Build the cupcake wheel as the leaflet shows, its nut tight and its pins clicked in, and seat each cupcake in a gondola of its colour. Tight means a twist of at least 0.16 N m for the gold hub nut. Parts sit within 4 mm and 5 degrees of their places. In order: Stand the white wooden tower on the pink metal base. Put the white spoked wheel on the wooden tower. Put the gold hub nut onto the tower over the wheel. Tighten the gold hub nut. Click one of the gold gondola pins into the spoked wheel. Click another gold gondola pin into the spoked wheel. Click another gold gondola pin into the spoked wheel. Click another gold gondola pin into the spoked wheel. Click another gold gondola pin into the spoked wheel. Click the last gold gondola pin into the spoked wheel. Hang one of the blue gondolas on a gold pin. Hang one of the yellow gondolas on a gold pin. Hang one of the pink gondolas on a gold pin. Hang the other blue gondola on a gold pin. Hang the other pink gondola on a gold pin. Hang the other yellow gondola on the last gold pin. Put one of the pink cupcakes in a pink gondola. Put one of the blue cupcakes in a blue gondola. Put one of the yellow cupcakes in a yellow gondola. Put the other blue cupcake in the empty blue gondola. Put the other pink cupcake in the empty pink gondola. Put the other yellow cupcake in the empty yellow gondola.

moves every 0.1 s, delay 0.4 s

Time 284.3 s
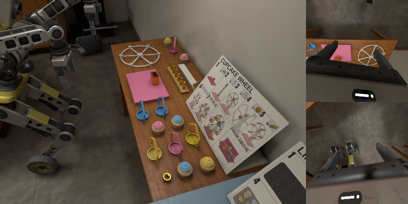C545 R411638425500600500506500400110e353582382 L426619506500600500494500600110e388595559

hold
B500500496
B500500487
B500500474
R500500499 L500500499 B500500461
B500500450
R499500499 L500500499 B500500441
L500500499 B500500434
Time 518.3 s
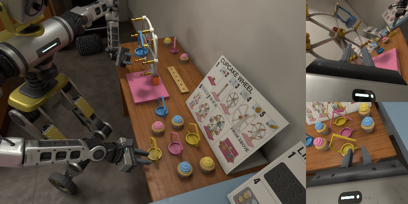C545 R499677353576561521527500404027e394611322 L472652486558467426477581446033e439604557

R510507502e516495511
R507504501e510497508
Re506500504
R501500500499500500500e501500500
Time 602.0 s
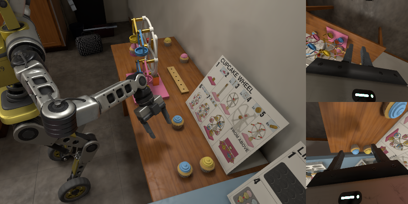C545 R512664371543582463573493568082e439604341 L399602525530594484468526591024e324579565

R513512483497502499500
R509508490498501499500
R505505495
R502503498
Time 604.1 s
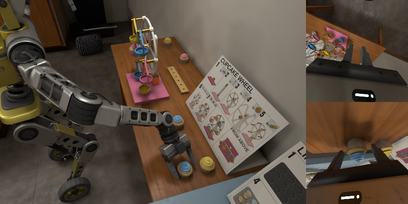C545 R531686345541575448578500562082e450607353 L399602525530594484468526591024e324578565

hold
hold
hold
R500499500500501500496
hold
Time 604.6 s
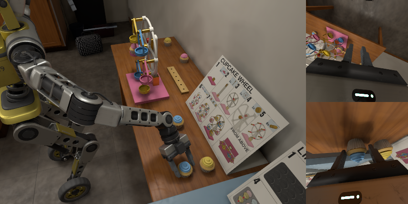C545 R531686345541575448578500562058e451607353 L399602525530594484468526591024e324578565

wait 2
R500492500
R500483500
R500479500
R500479501500499500500
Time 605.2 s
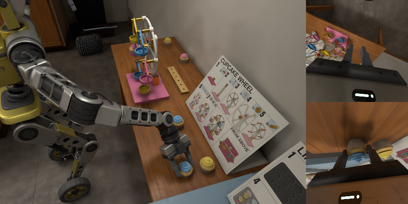C545 R531686345540575448579500561058e451607353 L399602525530594484468526591024e324578565

R497480507500498500500
R493481514500497501500
R488479525501495502500
R485475534501493503500
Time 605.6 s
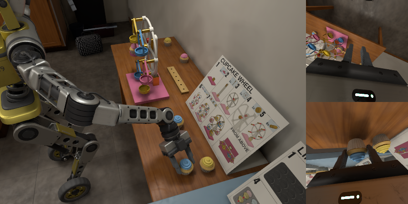C545 R531679345540575448579500562058e448605350 L399602525530594484468526591024e324578565

R482474540501492504500e494493496
R481474543501491504500e497492499
R480474543501490504500
R479474544501489504500
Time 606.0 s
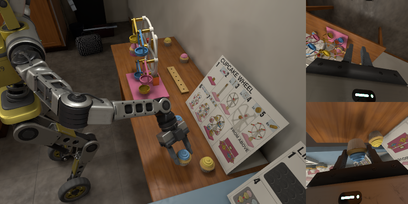C545 R527669354542577452575501567058e444604346 L399602525530594484468526591024e324578565

R478474544502488503500
R478474544503487502500
R478474543503486502500
R478473544503484502500
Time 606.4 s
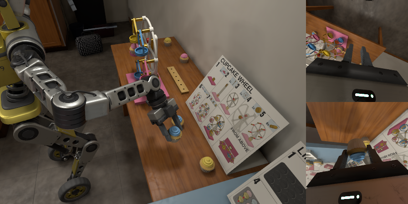C545 R519657373545580459564504577058e443601345 L399602525530594484468526591024e323578565

R477473544503483501500
R476473544504482500500e502490503
R475474543504482500500
R474474543503483500500
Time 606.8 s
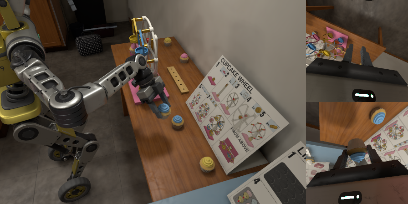C545 R508644394550582474543502590058e444599346 L399602525530594484468526591024e323578565

R472476543502484499500
R471477542502484498500
R470478541501485497500e510481517
R468480541500486497500
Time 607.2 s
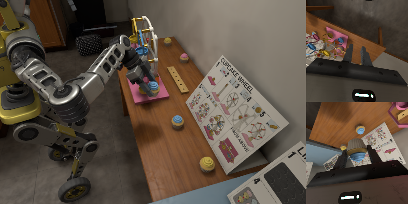C545 R496632413555583493518497598058e446594348 L399602525530594484468526591024e324578565

R467481540499487496500
R469483539499488496500
R474486536499489496500
R480488533499491496500e508479530
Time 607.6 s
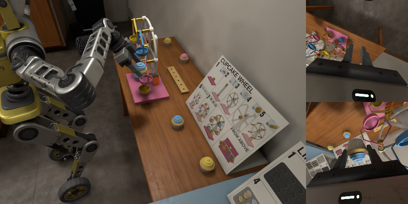C545 R485623429559581505497495600058e451587356 L399602525530594484468526591024e324578565

R492492528499493497500
R502496522499495498500
R506499513500497499500
R506500506
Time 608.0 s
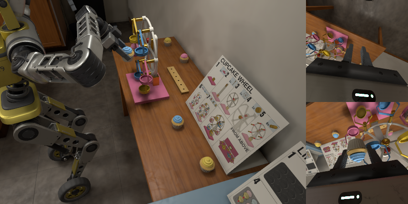C545 R472616446562577514479498598058e456577370 L399602525530594484468526591024e324578565

R504500502
hold
R501500500
hold
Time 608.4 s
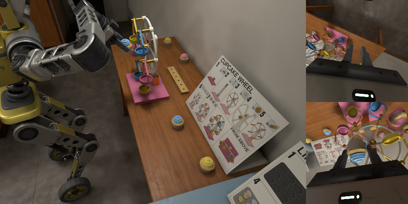C545 R472615454563576518473500596058e457576375 L399602525530594484468526591024e323578565

hold
hold
R506499502500500499500
R514499505
R520499508500499499500
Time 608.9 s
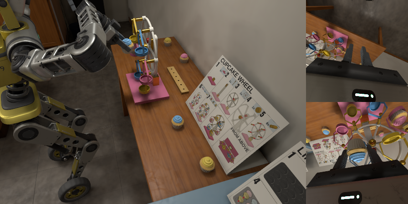C545 R473615454563576518473500596058e457576375 L399602525530594484468526591024e323578565

R523499508
R523499508500500499500
R521500507
R516503505
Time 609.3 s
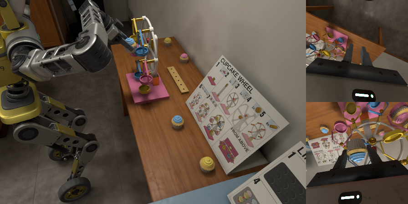C545 R480614457564575518473500596058e458577376 L399602525530594484468526591024e323578565

R509506502e500500501
R504507501
R501507501
R500507500
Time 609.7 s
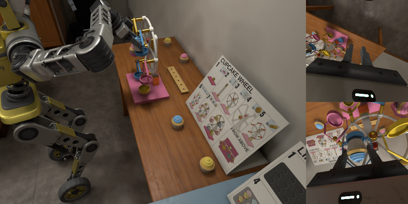C545 R487615459564575518473500596058e459578378 L399602525530594484468526591024e323578565

R500505499
R499503500
hold
hold
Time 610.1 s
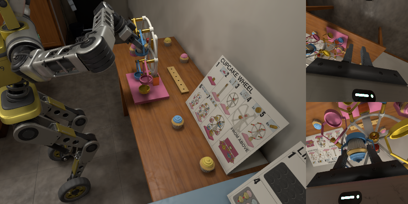C545 R489618460564574518473500596058e460579378 L399602525530594484468526591024e323578565

hold
R500500500500500500514
R500500500500500500506
hold
hold
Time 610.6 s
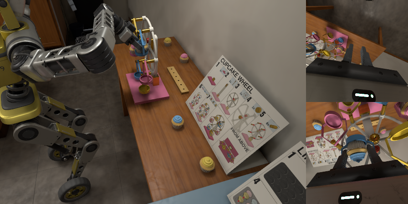C545 R488619460564574518473500596058e460579378 L399602525530594484468526591024e323578565

hold
hold
R498498499
R495496498
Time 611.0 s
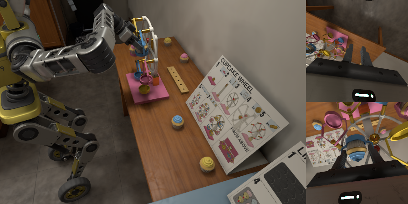C545 R488619460564574518473500596064e460579378 L399602525530594484468526591024e323578565

R489492497
R483488495
R480486494
R479486494
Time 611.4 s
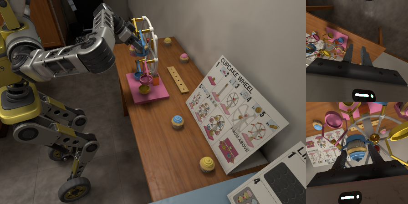C545 R487618459564574518473500596064e459579378 L399602525530594484468526591024e323578565

R484490490500502499518
R492495484501504499500
R501502474502508498500
R510508465502512497500e492508475
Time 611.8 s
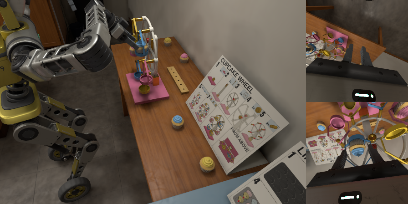C545 R479612457564574518473500596064e458576376 L399602525530594484468526591024e323578565

R517513458502514497500
R521516455502515496500
R524519454502516496500
R526521456501515496500
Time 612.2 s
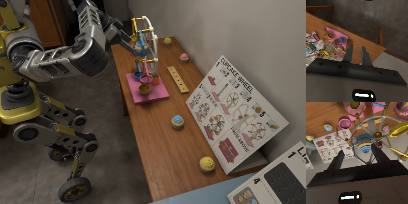C545 R479613446569572512484499599082e455578368 L399602525530594484468526591024e323578565

R529522459500515497500
R531524463499514498500
R534526467498513499500e495510491
R536528472497512499500
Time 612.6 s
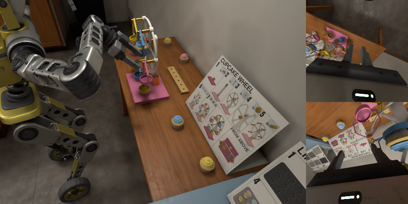C545 R489621426574567498507496600082e450588355 L399602525530594484468526591024e324578565

R536528474496511500500
R536530474496510500500
R534530473497510499500
R531530471497510499500
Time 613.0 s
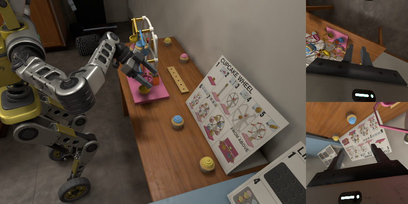C545 R504632411573565481527498596082e448594351 L399602525530594484468526591024e323578565

R529530468498510498500
R527530466498510497500e503505503
R525530464498510497500e505505506
R523529463499510496500e505507506
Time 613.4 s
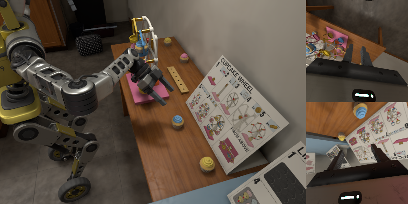C545 R521647396568563464544503590082e451597353 L399602525530594484468526591024e323578565

R522529462499509496500
R522529463499509496500
R520527466500508497500
R519523471500507497500
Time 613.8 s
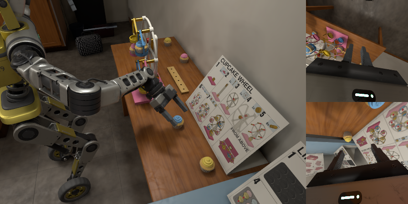C545 R531659382565560453557503582082e452600355 L399602525530594484468526591024e324579565

R516519476500505498500
R514516483500503499500
R510511489500502499500
R506507494
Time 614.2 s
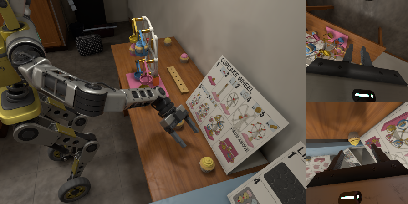C545 R539671366561556444567501574082e455605359 L399602525530594484468526591024e324578565

R504503497
R502502499
hold
hold
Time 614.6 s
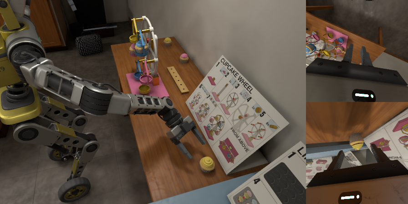C545 R544677359560555442570500572082e457608362 L399602525530594484468526591024e324578565

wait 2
R505504496
R510508491501501500500
R514513487
R516515484
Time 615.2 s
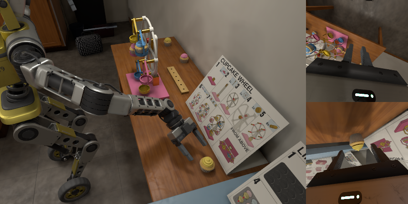C545 R544677359560555442569500572082e457608363 L399602525530594484468526591024e324578565

R514513486
R511510490
R508507493
R505504495
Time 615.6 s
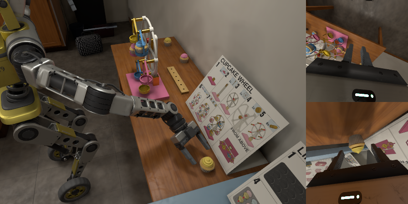C545 R550682354559555442570500571082e459613368 L399602525530594484468526591024e324578565

hold
R500500499
R500500500500500500473
hold
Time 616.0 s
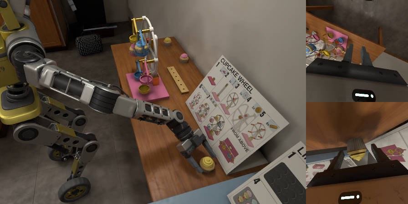C545 R554685350560555442570500571082e461617372 L399602525530594484468526591024e324578565

hold
hold
hold
R500500500500500500496
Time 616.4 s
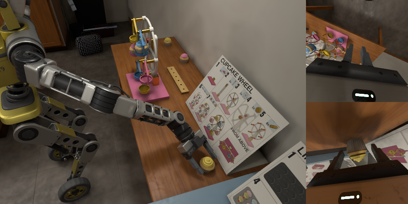C545 R554685350560555442570500571064e461617372 L399602525530594484468526591024e324578565

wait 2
R500492500
R500484500
R500479499e499485492
R499480501e498484492
R493483504500501500500
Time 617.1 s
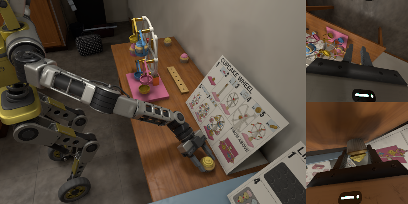C545 R554683350560555442570500571058e461616371 L399602525530594484468526591024e324578565

R487488508501502501500
R477490515502503503500
R468492521503504504500
R461493526504504504500
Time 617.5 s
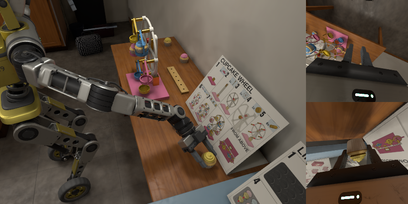C545 R553676351559555442570500571058e459610367 L399602525530594484468526591024e324578565

R457493529504505505500
R457493531504504506500
R459492532505501506500
R461490534505498506500e493493492
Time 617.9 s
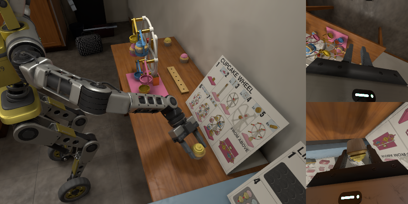C545 R540672360554561442574500568058e455605359 L399602525530594484468526591024e324578565

R463488536505496506500e494492493
R465487538505493506500e496493496
R466486539505491506500
R467484540505490506500
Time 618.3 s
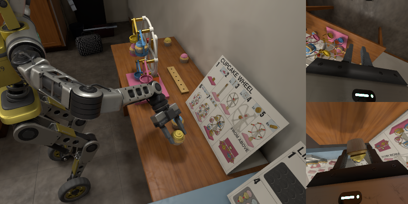C545 R521668374548569445574502567058e451602354 L399602525530594484468526591024e324578565

R469483541505488506500
R470482542505486506500
R471482542506485506500
R472481543506485506500
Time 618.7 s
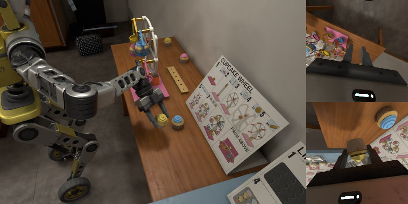C545 R504660393548577459563502578058e450600352 L399602525530594484468526591024e324578565

R473480543505484505500e507487511
R473479544504484503500
R473479544504485502500
R475479543503486501500
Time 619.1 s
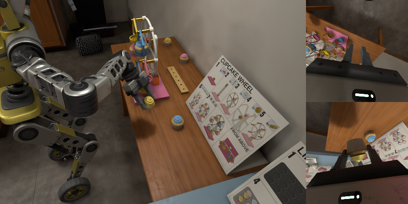C545 R493653409549583474547500588058e451597354 L399602525530594484468526591024e324578565

R476479543503486499500
R476478544503486497500
R477477544502486495500e511480534
R479477544501487493500e509476540
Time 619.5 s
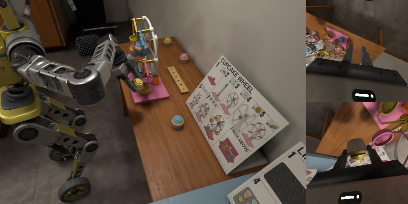C545 R480642431551586492522496597058e456591362 L399602525530594484468526591024e324578565

R480477544500488491500e507477544
R482476544500489489500e503478548
R483475544500489487500
R485475544499489486500
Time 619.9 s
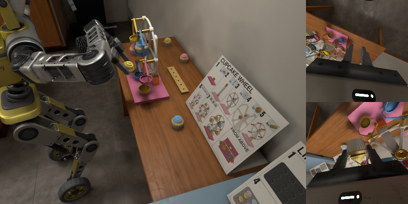C545 R471633448558582504504493600058e461582377 L399602525530594484468526591024e324578565

R487476543499490486500
R492479540500491487500
R496483536500492489500
R503487528500494492500e492491519
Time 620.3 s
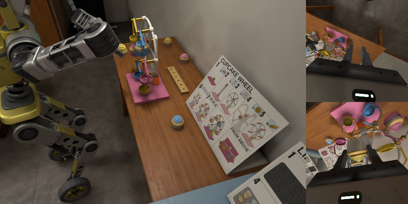C545 R462621470572568515484496599058e461573399 L399602525530594484468526591024e324578565

R508492521500496494500
R508497512500497497500
R506500505
R504500501
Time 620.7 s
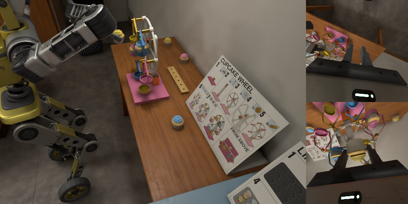C545 R461615483579557522474499597058e457568412 L399602525530594484468526591024e324578565

R502500500
hold
hold
R500500500
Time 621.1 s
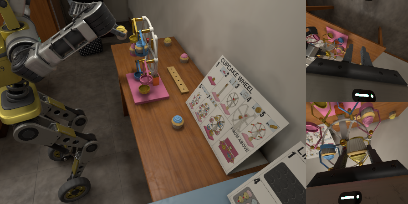C545 R464614487580555524471500596058e457568413 L399602525530594484468526591024e324578565

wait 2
R506500502500500499500
R514499504
R521499505
R523499506501500499500
R524499507
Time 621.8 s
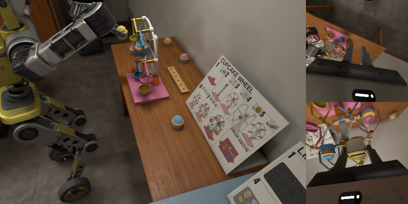C545 R466614487580554524471500596058e457568413 L399602525530594484468526591024e324578565

R522500506
R515503504
R509506503
R504508502
